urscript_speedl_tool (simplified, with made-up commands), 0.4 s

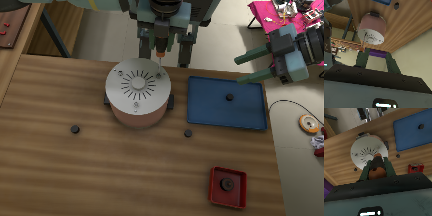R 28 439 370, 0 100 0, 99 0 -14, 32. L 217 406 279, -71 71 3, -6 -1 -100, 46. Base. Camera 730, 6 92 40, 100 -7 0

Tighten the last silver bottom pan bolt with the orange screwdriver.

right: speedl(in_tool([0.000, 0.004, -0.001, 0.00, 0.00, -1.91]), a=5)
right: rq_move(255)
left: speedl(in_tool([0.000, 0.000, 0.000, 0.00, 0.00, 0.00]), a=5)
left: rq_move(148)
set_base([0.000, 0.000, 0.000])
